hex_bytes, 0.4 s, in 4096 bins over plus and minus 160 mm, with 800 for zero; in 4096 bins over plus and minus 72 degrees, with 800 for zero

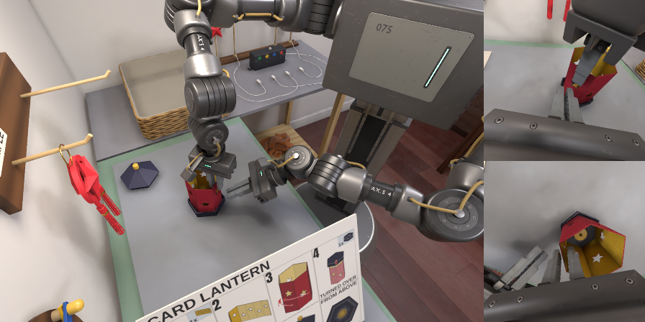R -79 583 421, 0 100 0, -94 0 35, 14. L -35 598 400, -86 50 -10, -12 0 99, 4. Base. Camera 717, -1 76 65, 100 1 0

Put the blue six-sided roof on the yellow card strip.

809802666800800800E018037FE7FC800800800EF7800800800
